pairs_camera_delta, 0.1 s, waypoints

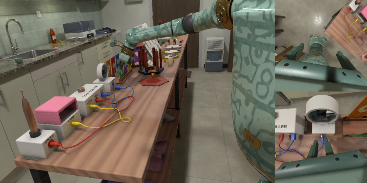R -106 -93 1095, -41 84 35, 4 -37 93, 21. L -24 -167 334, 9 92 38, -15 -36 92, 110. Base. Camera 406, -9 -92 -37

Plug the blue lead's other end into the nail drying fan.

R: position x=-1 y=+2 z=+1 rotation rx=+0.1 ry=+1.0 rz=+0.1 | L: position x=+0 y=+0 z=+1 rotation rx=+0.0 ry=+0.0 rz=+0.1 | base forward=+0 left=+0 turn_left=+0.0
